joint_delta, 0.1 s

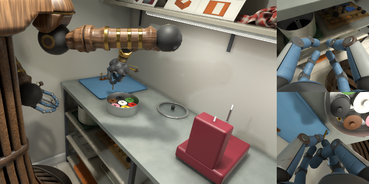R joints 71 99 -106 128 93 -53 -108, 549 -253 964, 11 33 -94, -95 32 -1, 0, tips 0 -11 179, -26 0 121, 0 8 177, -40 0 179. L joints 81 -57 -16 134 40 -108 19, 350 66 763, 57 -66 -49, -32 -73 60, 29, tips 0 25 178, 24 0 178, 0 -24 178, -24 0 178. Torso joints 322. Base. Camera -540 -890 1495, 84 35 -42, 43 -89 12

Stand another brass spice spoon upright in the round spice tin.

R533499493509521494429501t500511493i500500500m499487492r501500501 L500500499500499500501501i500500500m500500500r500500500 B500500500
